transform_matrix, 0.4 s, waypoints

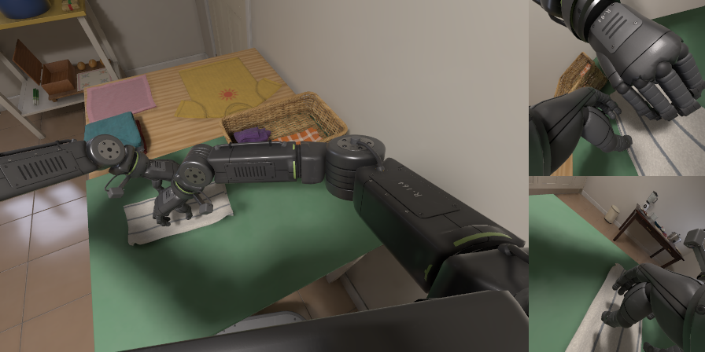R 410 174 852, 0 1 -100, -13 99 1, 38, tips 13 14 104, 18 65 105, 3 65 105, -10 65 102, -23 67 92. L 500 186 853, 0 -1 -100, -16 99 -1, 38, tips 13 -13 104, 18 -64 105, 3 -64 105, -11 -65 102, -23 -67 91. Base. Head -8 55. Camera 125 -8 1412, 57 -8 -82, -14 -99 0
right matrix: -0.991 -0.133 0.000 0.410 -0.133 0.991 0.008 0.174 -0.001 0.007 -1.000 0.852; gripper: 0.038; thumb: 0.013 0.014 0.104; index: 0.018 0.065 0.105; middle: 0.003 0.065 0.105; ring: -0.010 0.065 0.102; little: -0.023 0.067 0.092
left matrix: -0.987 -0.163 0.001 0.500 -0.163 0.987 -0.006 0.186 0.000 -0.006 -1.000 0.853; gripper: 0.038; thumb: 0.013 -0.013 0.104; index: 0.018 -0.064 0.105; middle: 0.003 -0.064 0.105; ring: -0.011 -0.065 0.102; little: -0.023 -0.067 0.091
base: 0.000 0.000 0.000
head: -0.139 0.958

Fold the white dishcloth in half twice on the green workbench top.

right matrix: -0.986 -0.164 -0.003 0.408 -0.164 0.986 0.005 0.178 0.002 0.006 -1.000 0.811
left matrix: -0.980 -0.200 0.007 0.504 -0.200 0.980 -0.002 0.194 -0.006 -0.004 -1.000 0.811; thumb: 0.013 -0.014 0.104; index: 0.018 -0.065 0.105; little: -0.023 -0.066 0.091
